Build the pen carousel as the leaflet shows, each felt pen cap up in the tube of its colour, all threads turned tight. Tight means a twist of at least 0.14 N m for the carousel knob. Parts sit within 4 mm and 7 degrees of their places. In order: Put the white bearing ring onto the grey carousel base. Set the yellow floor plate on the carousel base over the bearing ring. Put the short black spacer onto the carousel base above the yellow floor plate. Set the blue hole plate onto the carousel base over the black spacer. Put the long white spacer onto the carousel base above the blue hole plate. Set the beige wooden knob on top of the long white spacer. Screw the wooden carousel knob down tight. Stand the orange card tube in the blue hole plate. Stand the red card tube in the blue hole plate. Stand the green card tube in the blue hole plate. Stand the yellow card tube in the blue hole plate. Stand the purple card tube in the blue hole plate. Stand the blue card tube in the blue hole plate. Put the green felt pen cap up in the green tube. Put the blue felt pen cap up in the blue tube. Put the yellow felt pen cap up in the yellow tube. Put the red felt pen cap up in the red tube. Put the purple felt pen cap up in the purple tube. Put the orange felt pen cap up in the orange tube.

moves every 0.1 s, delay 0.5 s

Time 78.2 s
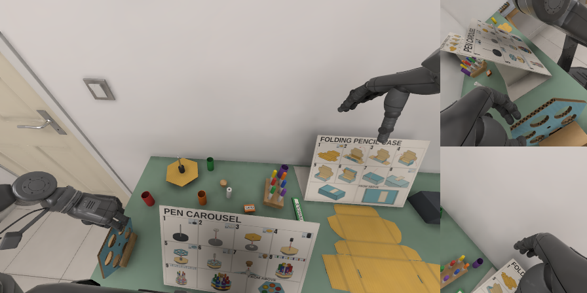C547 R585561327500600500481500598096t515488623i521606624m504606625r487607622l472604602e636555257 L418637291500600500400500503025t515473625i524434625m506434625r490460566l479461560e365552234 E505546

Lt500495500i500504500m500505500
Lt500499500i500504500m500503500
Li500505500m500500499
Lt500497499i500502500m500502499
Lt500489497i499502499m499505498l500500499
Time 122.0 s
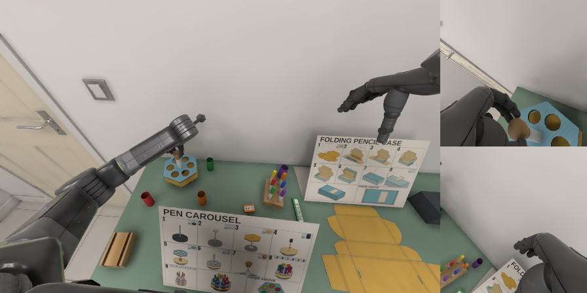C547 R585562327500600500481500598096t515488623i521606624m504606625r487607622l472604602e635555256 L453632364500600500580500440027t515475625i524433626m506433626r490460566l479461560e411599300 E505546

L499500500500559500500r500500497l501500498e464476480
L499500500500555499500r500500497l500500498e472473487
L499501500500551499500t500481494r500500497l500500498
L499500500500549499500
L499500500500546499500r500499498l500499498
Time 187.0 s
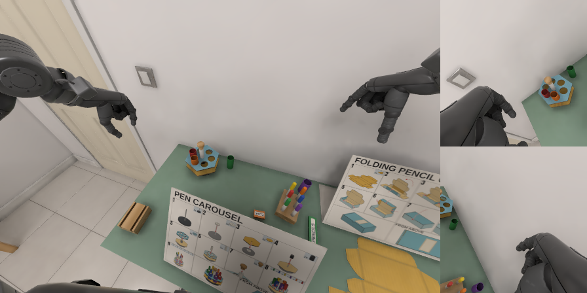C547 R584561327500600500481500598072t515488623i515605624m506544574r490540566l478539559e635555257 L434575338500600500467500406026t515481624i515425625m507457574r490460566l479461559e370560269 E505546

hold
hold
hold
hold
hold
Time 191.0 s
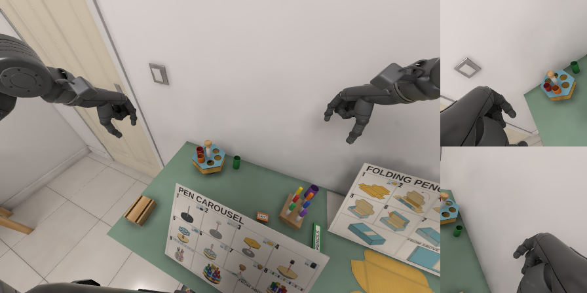C547 R575574335500600500482500598047t515503625i515585626m506544574r490540566l478539559e632560266 L434576338500600500467500406026t515481624i515425625m507457574r490460566l479461559e370560269 E505546

R465544529t500503500i499500500m500500501l500500501
R465543529501502501500t499497500i499509501r500500501
R465544528
R465544528
R465543529501502500500t500499500
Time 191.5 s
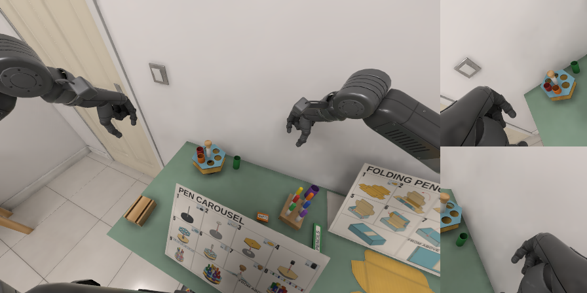C547 R557595350500600499485501599024t516518624i516569624m506544573r490540565l479539558e621569282 L434576337500600500467500406026t515481624i515425625m507457574r490460566l479461559e371560269 E505546

R465543529
R466545528e459518519
R470546526501501500500
R476546521
R482546515
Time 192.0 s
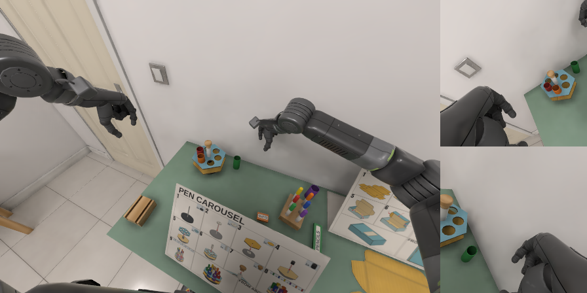C547 R539617364500600499487501599030t515516624i515578625m506544574r490541566l478539560e604580294 L434576337500600500467500406026t515481624i515425625m507457574r490460566l479461559e371560269 E505546

R492539507501501500500
R498529502
R502515500
hold
hold
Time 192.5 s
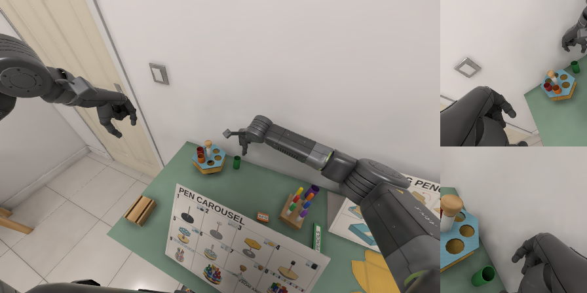C547 R524640376500600499489501599031t515515624i515578625m506544574r490541566l478539560e586590300 L434576337500600500467500406026t515481624i515425625m507457574r490460566l479461559e371560268 E505546

R501499499
hold
hold
hold
R502498498
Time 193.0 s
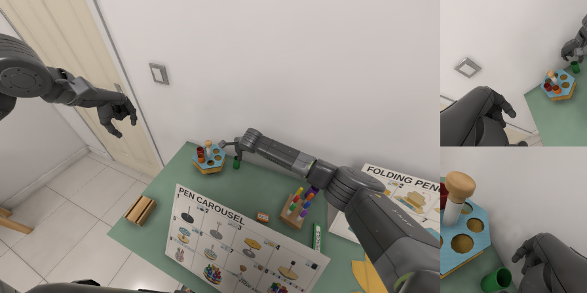C547 R522651378500600500489500599031t515515624i515578625m506544574r490541566l478539560e583593299 L434576337500600500467500406026t515481624i515425625m507457574r490460566l479461559e371560269 E505546

hold
R502498499
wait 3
R500505499
R500512499
R500518498
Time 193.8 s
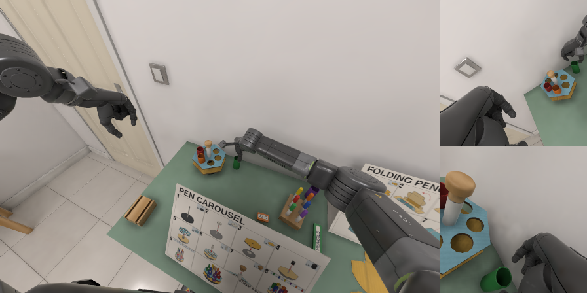C547 R522651377500600500489500599031t515515624i515578625m506544574r490541566l478539560e583593299 L434576337500600500467500406026t515481624i515425625m507457574r490460566l479461559e371560269 E505546

R500516498e496504499
R500510499500500501500
hold
hold
hold
Rt500506500i500494500
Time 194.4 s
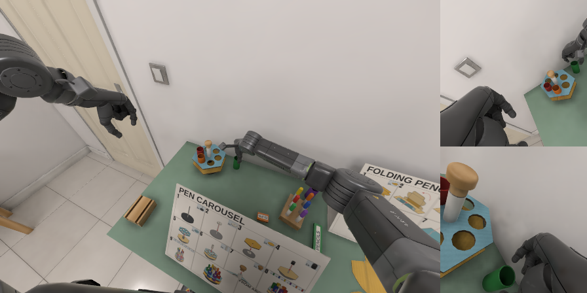C547 R522656377500600500490500599031t515515624i515578625m506544574r490541566l478539560e582596298 L434576337500600500467500406026t515481624i515425625m507457574r490460566l479461559e371560269 E505546

Rt500511500i500489500
Rt500512500i500488500
Rt500511500i500489500
Rt500499500i500498499
Rt501503499i501494498m500500499r500500499l500500499
Rt501508497i502490497m500500497r500500497l501500497
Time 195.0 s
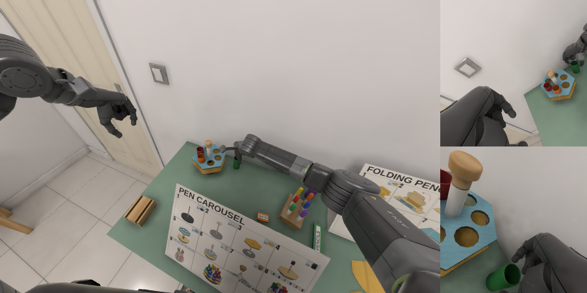C547 R522658377499600500489500599026t515518624i515575626m506544574r490541566l478539560e582596299 L434576337500600500467500406026t515481624i515425625m507457574r490460566l479461559e371560269 E505546

Rt501512497i501490497
Rt501512497i501489497m500500497r500500497l501501497
Rm500500497r500500497
R501492499t500511498m500500497l500500498
R501481499m500500497r500500497l500500498
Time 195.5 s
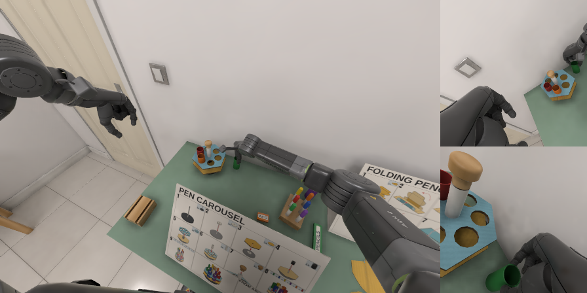C547 R522658378499600500489500599018t515523625i515568625m506544574r490541565l478539559e582596299 L434576337500600500467500406026t515481624i515425625m507457574r490460566l479461559e371560269 E505546

R497469499
R489461499500499500500m500500497r500500497l500501498
R477458499500497500500
R464456499500495500500m500500497r499501498l500501498
R455461498500493500500e473481516
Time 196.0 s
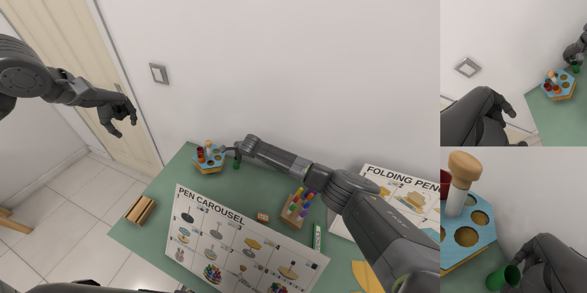C547 R522656377499600500489500599016t515524624i515567625m506544568r490540561l479540555e583595299 L434576337500600500467500406026t515481624i515425625m507457574r490460566l479461559e371560269 E505546

R451468498500493500500e467482515
R460485498500495500500m500501499r500501499l500501499e471489510
R477505498500497500500
R493515499
hold
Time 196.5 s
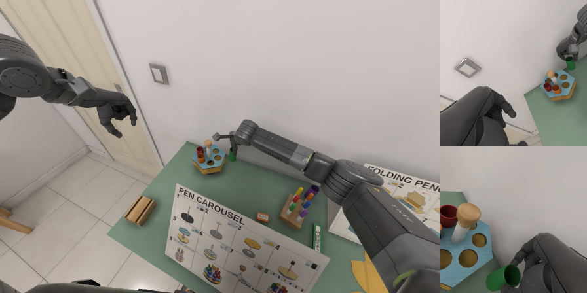C547 R511637377499600500485500599017t515524624i515567625m506544564r490541557l478541552e577587304 L434576337500600500467500406026t515481624i515425625m507457574r490460566l479461559e371560268 E505546

R502502499
hold
hold
R500499499
R500501500499500500500
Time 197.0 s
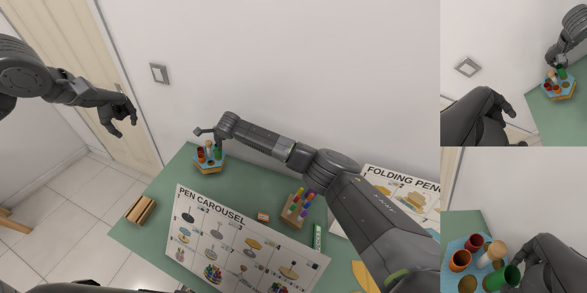C547 R498635377500600500478500598017t515524624i515567625m506545563r490542556l478542551e569586306 L434576337500600500467500406026t515481624i515425625m507457574r490460566l479461559e371560269 E505546

R501504500498500500500
R501505500497500500500
R501505499
R501505499
R501505499
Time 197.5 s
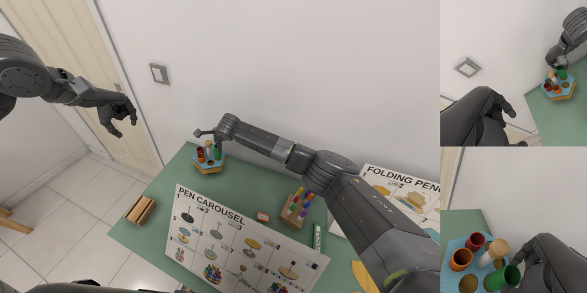C547 R498636377500600500479500598017t515524624i515567625m506545563r490542556l478542551e568586306 L434576337500600500467500406026t515481624i515425625m507457574r490460566l479461559e371560269 E505546

R501505499
R501505499
R501498499
hold
hold
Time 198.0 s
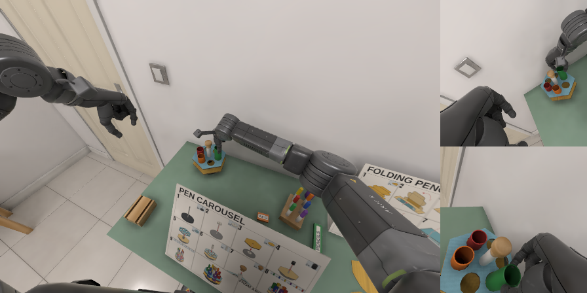C547 R498639377500600497479503598017t515524624i515567625m506545563r490542556l478542551e567587306 L434576337500600500467500406026t515481624i515425625m507457574r490460566l479461559e371560269 E505546

hold
hold
hold
R501495499
R500492499
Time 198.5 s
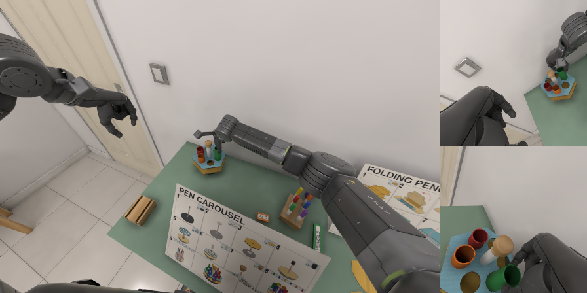C547 R498639377500600497478503598017t514524624i515567625m506545563r490542556l478542551e567587306 L434576337500600500467500406026t515481624i515425625m507457574r490460566l479461559e371560269 E505546

R500489499
R501490499
R501493499
hold
hold
hold
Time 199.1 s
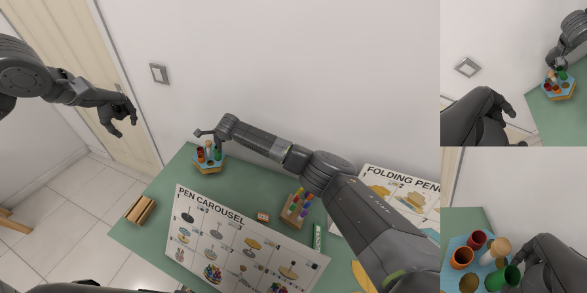C547 R498637377500600497479503598017t514524624i515567625m506545563r490542556l478542551e567586306 L434576337500600500467500406026t515481624i515425625m507457574r490460566l479461559e371560269 E505546

R500501498
R500504497t502512497r500501499
R500505497
R501505498
R501505499501500500500
R501505499
R501505499
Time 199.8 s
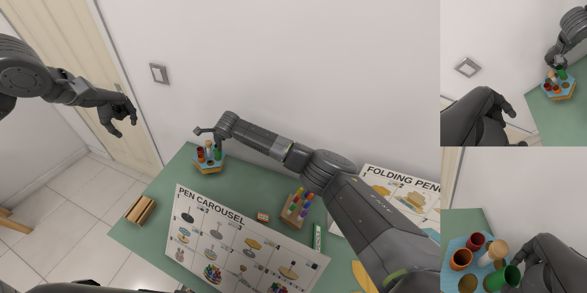C547 R498636377500600497479503598017t515524624i515567625m506545563r490542556l478542551e567586306 L434576337500600500467500406026t515481624i515425625m507457574r490460566l479461559e371560269 E505546

R501505499
R501498499
hold
hold
hold
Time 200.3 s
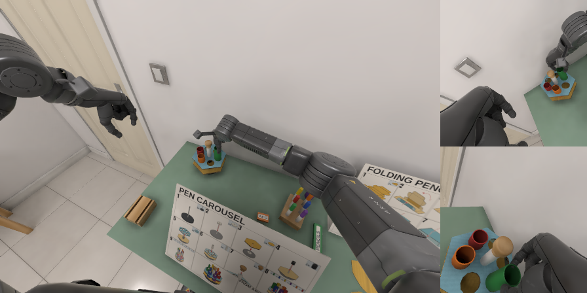C547 R498639377500600498479502598017t515525624i515567625m506545563r490543555l478542551e567587306 L434576337500600500467500406026t515481624i515425625m507457574r490460566l479461559e371560269 E505546

R501499498
hold
R501497498
R501492499
R500487500t500511498
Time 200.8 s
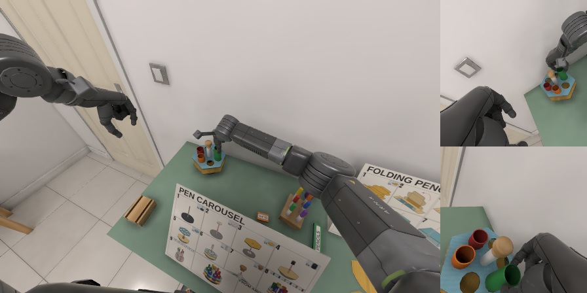C547 R498639377500600498479502598017t515525624i515568625m506545563r490543555l478542551e567587306 L434576337500600500467500406026t515481624i515425625m507457574r490460566l479461559e371560269 E505546

R500489500
hold
hold
hold
R501500498
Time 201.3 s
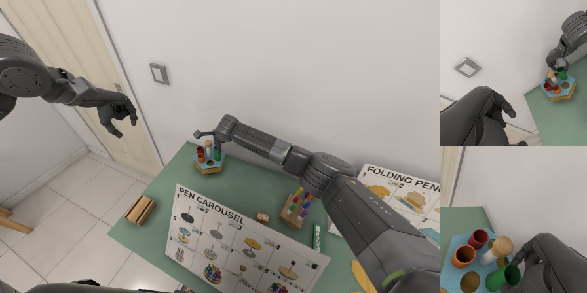C547 R498637377500600498479502598017t516525624i515568625m506545563r490543555l478542551e567587306 L434576337500600500467500406026t515481624i515425625m507457574r490460566l479461559e371560269 E505546

R501503498
R502505497
R502505498501500500500
R501505498
R500505499
R501505499
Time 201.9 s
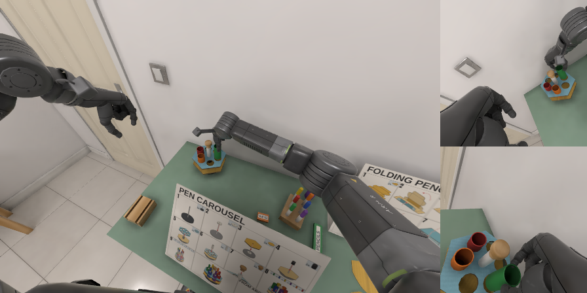C547 R497636377500600498478502598017t515524624i515568625m506545563r490543555l478542551e567586306 L434576337500600500467500406026t515481624i515425625m507457574r490460566l479461559e371560269 E505546

R501505499
R501506499
R501506499
R501505499
R501504499
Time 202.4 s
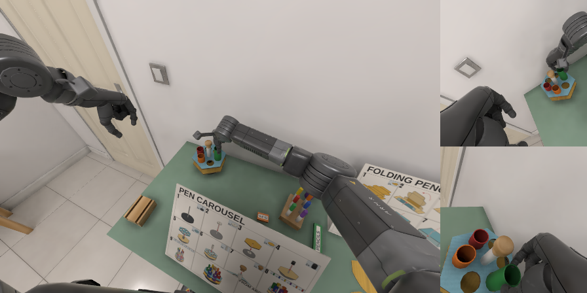C547 R497639377500600498478501598017t515524624i515568625m506545563r490543555l478542551e567588305 L434576337500600500467500406026t515481624i515425625m507457574r490460566l479461559e371560269 E505546

R501505499
R501505499
R501505500
R501505500
R501505499
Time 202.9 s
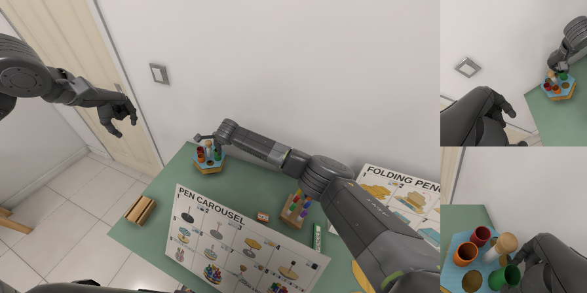C547 R498642377500600498478502598017t515524624i515568625m506545563r490543555l478542551e566590305 L434576337500600500467500406026t515481624i515425625m507457574r490460566l479461559e371560269 E505546

R501505499
R501505500
R502505500
R501505499
R501504499
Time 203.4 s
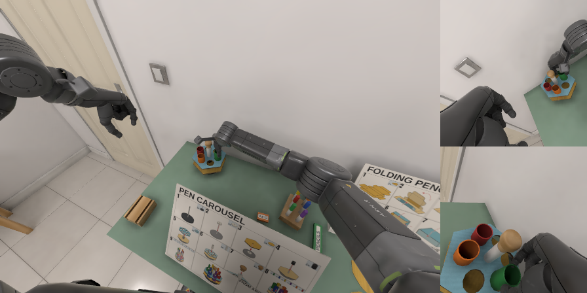C547 R498646377500600498478502598017t515524624i515568625m506545563r490543555l478542551e566591304 L434576337500600500467500406026t515481624i515425625m507457574r490460566l479461559e371560269 E505546

hold
hold
hold
Rt500507499i501494499
Rt500501500i500499500
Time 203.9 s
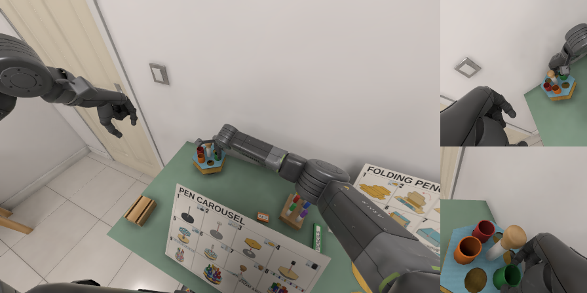C547 R498649377500600498478502598017t515524624i515568625m506545563r490543555l478542551e565592304 L434576337500600500467500406026t515481624i515425625m507457574r490460566l479461559e371560269 E505546

Rt500499500i500501500
Rt500499500i500501500
Rt500498500i500502500
Rt500498500i500502500
Rt500497500i500504500
Rm500499504r500499502l500499501
Ri500503500m500500506r500498506l501497503
Rm500500506r500499504l501498505
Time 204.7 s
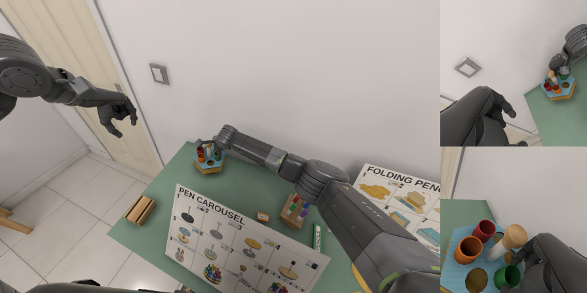C547 R498649377500600498478502598020t515522624i515569625m506545563r490543555l478542551e565592304 L434576337500600500467500406026t515481624i515425625m507457574r490460566l479461559e371560269 E505546

R502494498m500500506r500498504
R503483495m500499505r500499505l500500502
R504469494l500500502e511486505
R504456496m500500502r500501503
R502446498r500500502l500500502
